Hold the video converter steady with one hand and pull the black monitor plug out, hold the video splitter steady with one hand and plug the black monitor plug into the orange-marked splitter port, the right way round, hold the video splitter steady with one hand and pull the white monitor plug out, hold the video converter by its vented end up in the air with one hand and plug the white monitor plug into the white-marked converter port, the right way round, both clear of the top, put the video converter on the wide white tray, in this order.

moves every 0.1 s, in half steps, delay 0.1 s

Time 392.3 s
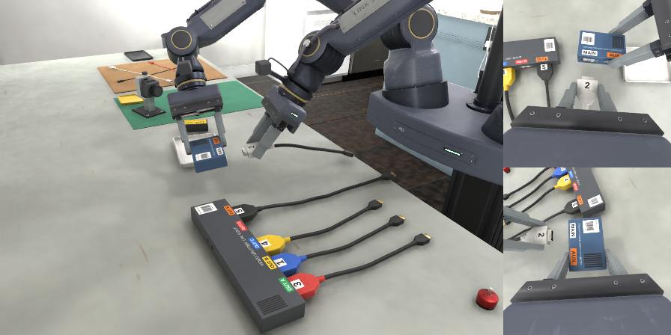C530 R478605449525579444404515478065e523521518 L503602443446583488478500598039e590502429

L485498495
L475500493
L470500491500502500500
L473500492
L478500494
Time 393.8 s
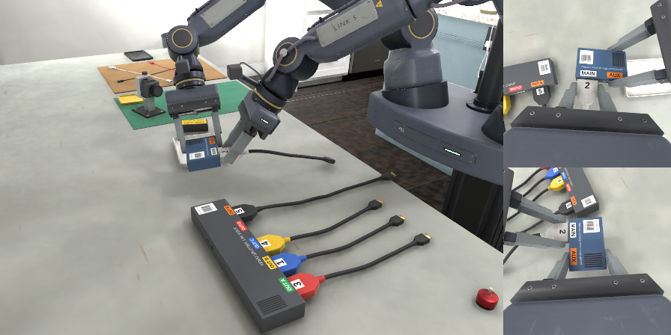C530 R476605449520579443402513483065e523520519 L489603439444583492486500599039e584512422

L490496496501506508500
L490496498499506509500
L493496499
L496494500500502504500
L507494501500494500500
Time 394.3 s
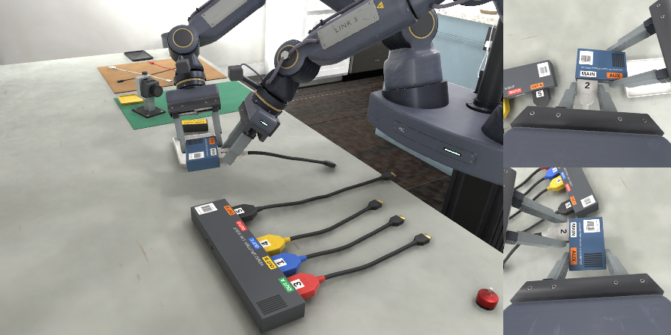C530 R476605449520580443402512483065e523520519 L489604439442581494489500599039e585512422

L517494504501488497500
L519496505500486496500
L518496506500488496500
hold
hold
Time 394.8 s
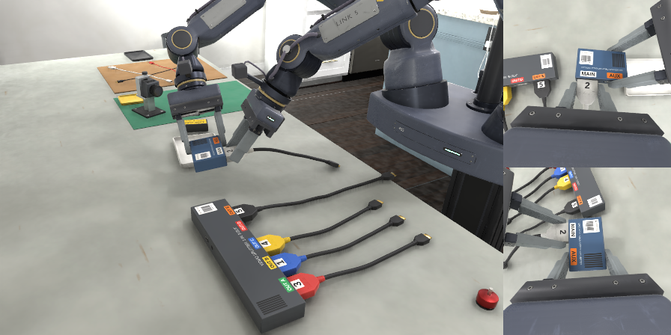C530 R478605449525579444404515478065e523521518 L492603440446583488480500598039e585510425

hold
hold
hold
hold
hold
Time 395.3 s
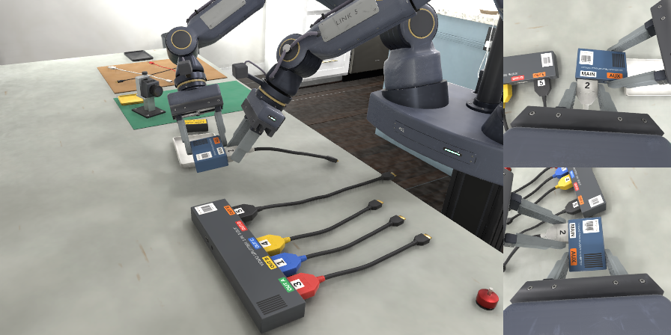C530 R479605449525579444404515477065e523521518 L492603440446584488479500598039e585510426

hold
hold
hold
L506498500500500500510
L506498500500500500507
hold
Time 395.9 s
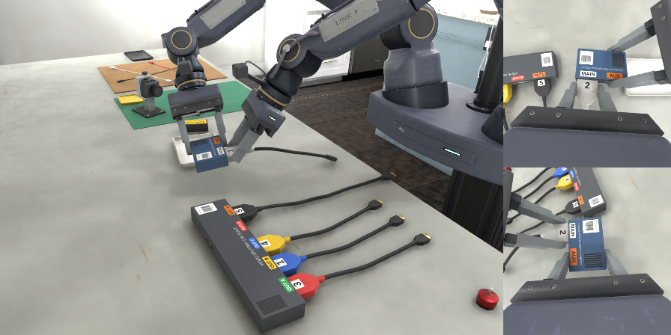C530 R479605449525579444404515477065e523521518 L492603440446583488479501598040e585510426

hold
L503496501
L507490501
L512482502
R504492500 L519462503
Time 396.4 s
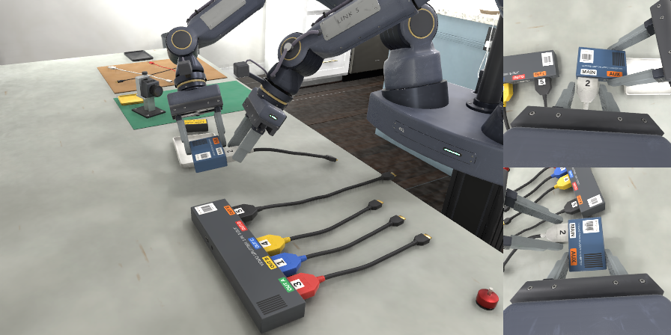C530 R478605449525579444404514478065e523521518 L494601440446584488479500598046e586508425

R503488501 L522444506500498500524e525470487
R501470508 L519420505
R497452519498498501500 L512408502501498502500
R492448542499498503500 L504404500
R486458569500496504500 L501416502
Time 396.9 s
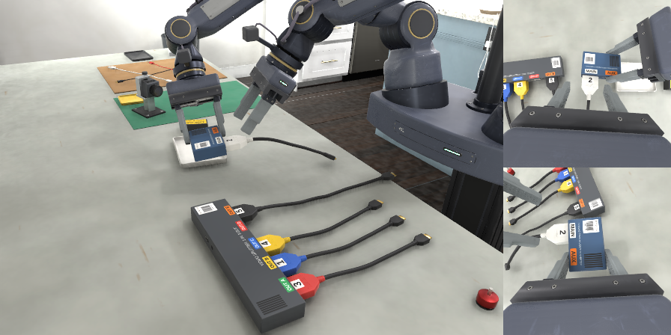C530 R477597453524579444404513477065e525517521 L497582441446583488478500597070e595499423

R480476591499496507500 L501446502
R476490603498494510500 L500470500
R477506601499494507500 L503490501
R478516592500496506500
R485542567500496504500
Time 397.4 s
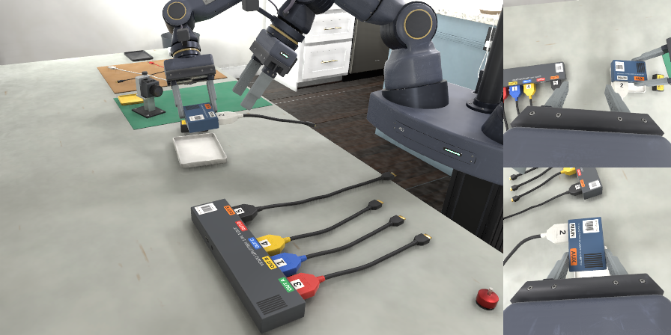C530 R471596476522580444404507473065e526515532 L496574442446583488478500597070e596497422

R494566542499498503500
R500578520
R498570512501500502500
R502544504 L504498498
R501516502
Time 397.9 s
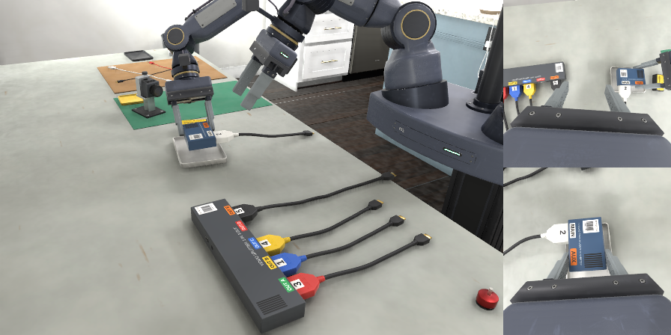C530 R469613485521580444404505471065e522525536 L496574442446583488478500597070e597497422

hold
R503498501
hold
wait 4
R504494498
hold
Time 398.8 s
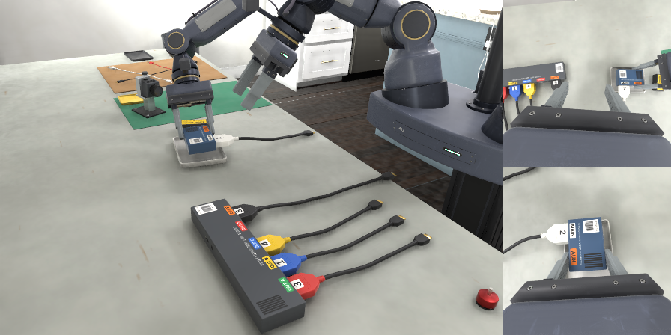C530 R469614485520580444404505472065e522526536 L496574442446583488478500597070e597497422

hold
hold
R502500499
R502504499
R504508498
R504508498
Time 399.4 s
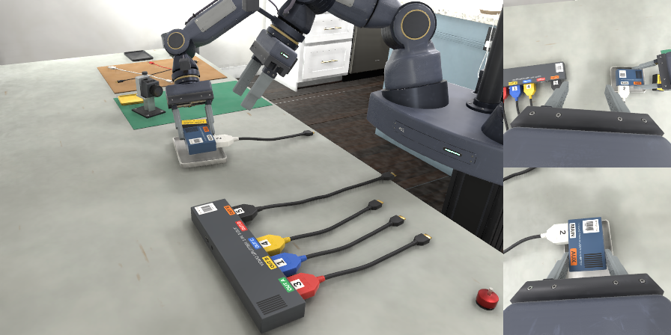C530 R469615485521580444404505471065e522526535 L496574442446583488478500597070e597497422

R504508498
R502508499
R503510501
R503510501
R504508498
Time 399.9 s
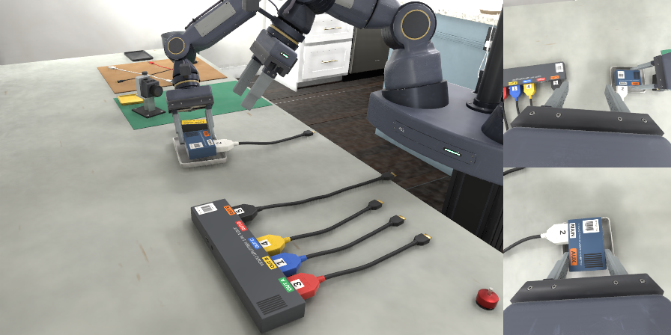C530 R469618485520580444404505472065e521528535 L496574442446583488478500597070e597497422

R504508498
R504506498
R503502501
R503502501500498500500
hold
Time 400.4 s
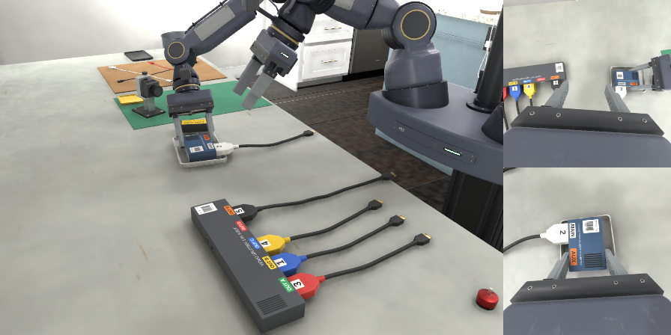C530 R469620484521580444404505472065e520530535 L496574442446583488478500597070e597497422

R502500499
R502498499
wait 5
R502498499501500502510
R502498499501500502507
hold
hold
hold
